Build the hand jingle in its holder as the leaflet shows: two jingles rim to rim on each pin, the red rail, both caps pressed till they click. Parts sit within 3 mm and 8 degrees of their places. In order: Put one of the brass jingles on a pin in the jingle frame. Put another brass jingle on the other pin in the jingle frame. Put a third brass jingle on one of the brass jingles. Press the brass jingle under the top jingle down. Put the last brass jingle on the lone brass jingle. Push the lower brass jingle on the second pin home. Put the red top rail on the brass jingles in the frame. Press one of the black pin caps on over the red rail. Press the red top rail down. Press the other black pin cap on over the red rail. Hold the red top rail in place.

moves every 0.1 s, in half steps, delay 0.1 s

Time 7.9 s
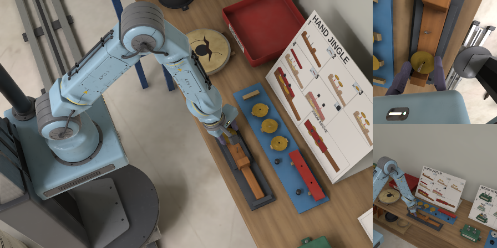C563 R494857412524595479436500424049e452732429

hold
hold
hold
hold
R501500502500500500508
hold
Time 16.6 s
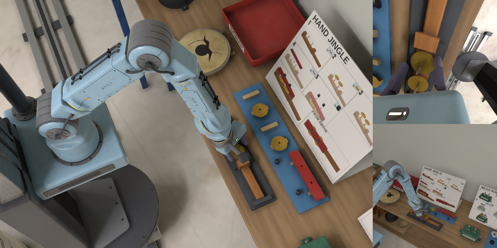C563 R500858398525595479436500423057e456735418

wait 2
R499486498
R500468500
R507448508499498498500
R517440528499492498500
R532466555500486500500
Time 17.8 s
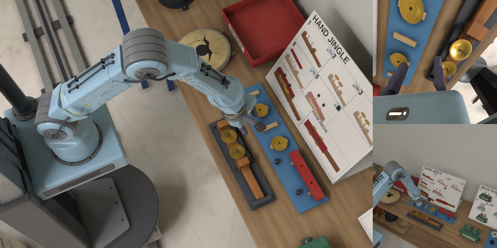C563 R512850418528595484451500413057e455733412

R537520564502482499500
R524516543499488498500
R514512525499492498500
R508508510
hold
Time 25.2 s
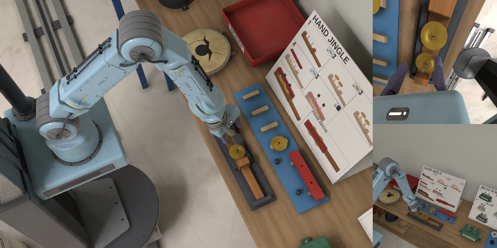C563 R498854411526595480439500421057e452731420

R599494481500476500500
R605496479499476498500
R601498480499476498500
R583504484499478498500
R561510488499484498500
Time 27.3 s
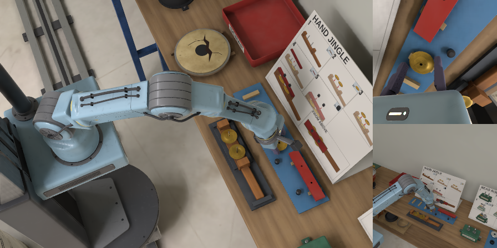C563 R534861404531594488465500406057e466752395

hold
R500500500500500500490
hold
hold
R500500500500500500497
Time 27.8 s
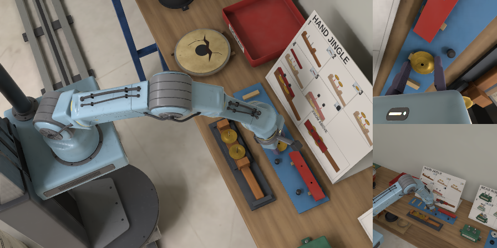C563 R534861404531594488465500406049e466752395

hold
R498500501500500500497
hold
R500500500
hold
R500498500
R498486501
R492468501
R475444500
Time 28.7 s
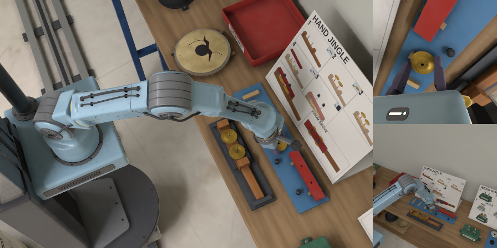C563 R534860404531594488465500406049e465751395

R456430502500504500500
R432444503500516500500
R413468503500528500500
R403488504500532500500
R400498503501532502500
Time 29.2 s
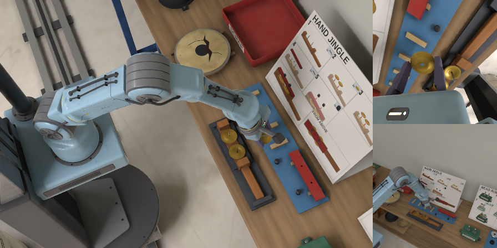C563 R519846405530594485455500411049e454735399

R417502504501526502500
R437502501500520500500
R461502502500512500500
R479502500
hold
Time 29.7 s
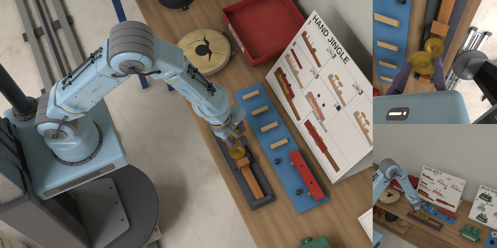C563 R499846405526594479437501423049e447726412

hold
R500500500500502500500
hold
hold
hold
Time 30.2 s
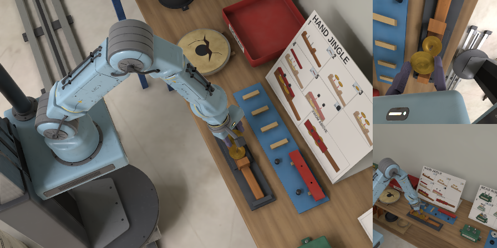C563 R498846405526594479436500423049e447726412

hold
R503504484
R505508469
R506512467
R505514475
R501514485
R500510494
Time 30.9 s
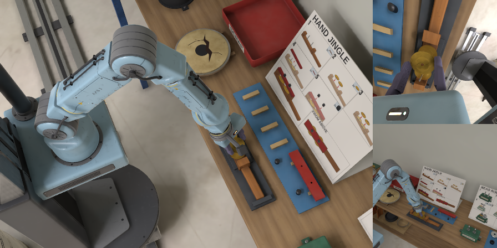C563 R499849399526594479436500423049e449728409

R500508500
R501512502
R500518500e514512504
R500524500e518516509
R500526500e518518524
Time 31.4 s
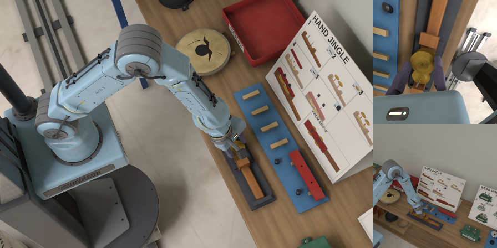C563 R499852398526594479436500423049e451730411

R501524502e517520534
R500518500e513514527
R499510498e508510518
Re503504510
R498502501
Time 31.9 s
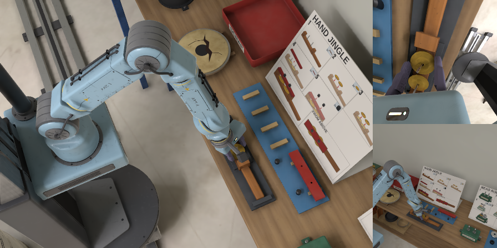C563 R500857398526594479436501423049e455734417

hold
hold
R500500500501500502510
R500500500501500502508
Re499500504
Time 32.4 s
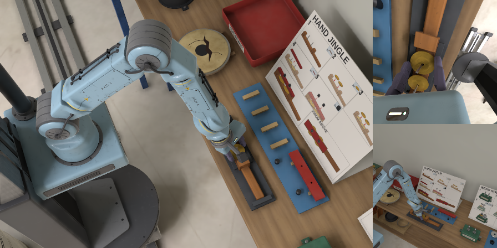C563 R499858398526594479436500423049e456734417

R500500500
hold
hold
R499482498
R504466494499500498500
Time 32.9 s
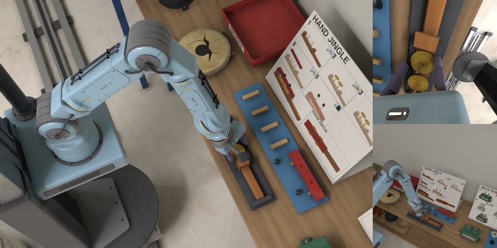C563 R499858398525595479436500423057e456735418

R532464483499508498500
R567474478498518501500
R589488469498524501500
R597500469499526498494
R605506466499528498500
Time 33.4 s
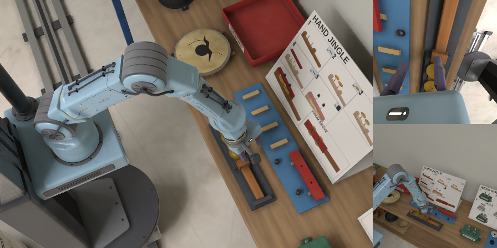C563 R512850393523594475427500431057e455735402

R603506462499528498489
R602506465497528499500
R601508467497528499493
R586512472499522498500
R564516477499518498500
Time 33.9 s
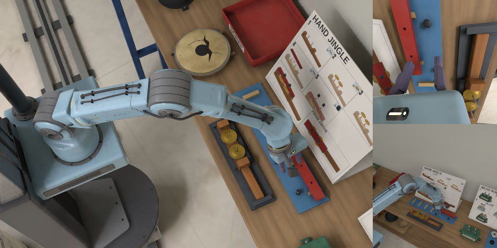C563 R540852384516594470412500453040e467754396

R539512485497512499500
R519508494
R508504498
R502502499499500498500
hold
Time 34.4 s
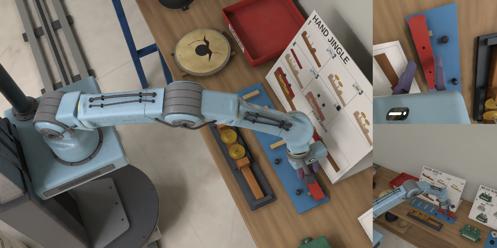C563 R549855381513594468408500462039e473765396

hold
hold
R501508502
R499516504
R499520504500502500500
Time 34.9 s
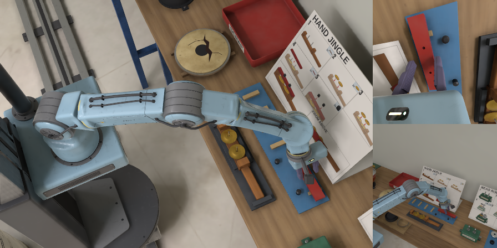C563 R549856381514594468408500462039e473765396

R501520502
R501518502
R501514502
R500508500
hold
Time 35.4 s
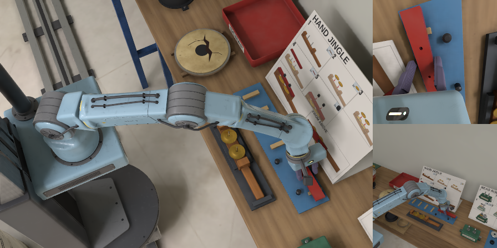C563 R549861382513594468407500463039e474768397

hold
R500500500500500500482
hold
hold
hold
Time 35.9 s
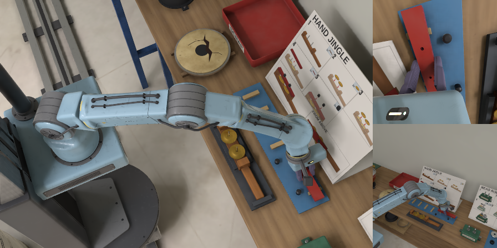C563 R549861382513594468407500463029e474769397

hold
hold
R496484501500500500490
R491464505
R475440514
R458430526
